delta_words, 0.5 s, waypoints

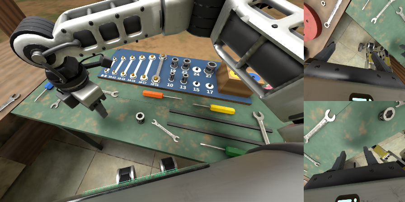R -174 305 182, 0 100 1, 84 0 -55, 54. L -457 173 125, 0 100 0, 98 0 21, 110. Base. Head -12 55. Camera 389, 0 82 57, 100 0 0

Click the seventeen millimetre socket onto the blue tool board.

R right 0 L away 1 B488500441
